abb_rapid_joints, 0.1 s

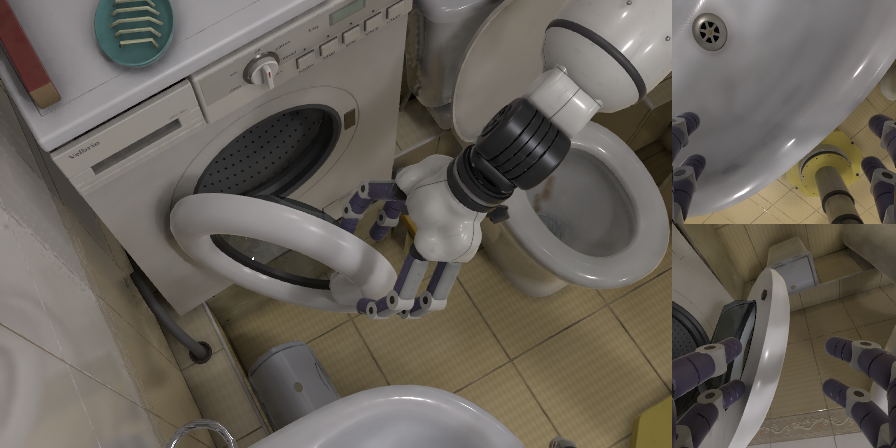R joints -32 132 30 106 -80 44 136, 829 -481 862, 54 5 -84, 0 100 5, 101, tips 29 -63 234, 29 63 234, -29 63 234, -29 -64 235. L joints 106 8 -85 82 103 -98 135, 673 -48 863, 0 0 -100, -51 -86 0, 202, tips 29 117 235, 29 -117 235, -29 -117 235, -29 117 235. Torso joints 383. Camera 938 -114 1931, -6 -39 -92, -98 21 -3
T_ROB_R: MoveAbsJ [-31.8,132.4,29.9,105.6,-80.4,44.0,136.3], vmax, fine, tool0;
T_ROB_R: g_MoveTo 100.9;
T_ROB_R: Set_thumb [29.5,-63.3,234.4];
T_ROB_R: Set_index [29.5,63.1,234.0];
T_ROB_R: Set_middle [-29.5,63.1,234.0];
T_ROB_R: Set_ring [-29.5,-63.9,235.0];
T_ROB_L: MoveAbsJ [105.8,8.3,-85.4,82.5,102.7,-98.3,135.3], vmax, fine, tool0;
T_ROB_L: g_MoveTo 201.7;
T_ROB_L: Set_thumb [29.5,116.8,234.6];
T_ROB_L: Set_index [29.5,-116.7,234.6];
T_ROB_L: Set_middle [-29.5,-116.7,234.6];
T_ROB_L: Set_ring [-29.5,116.8,234.5];
Set_torso [383.1];

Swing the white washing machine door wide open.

T_ROB_R: MoveAbsJ [-36.9,129.3,36.2,101.8,-74.0,38.9,128.9], vmax, fine, tool0;
T_ROB_R: g_MoveTo 101.0;
T_ROB_R: Set_index [29.5,63.4,234.1];
T_ROB_R: Set_middle [-29.5,63.4,234.1];
T_ROB_R: Set_ring [-29.5,-63.9,234.0];
T_ROB_L: MoveAbsJ [105.8,8.3,-85.3,82.4,102.8,-98.3,135.2], vmax, fine, tool0;
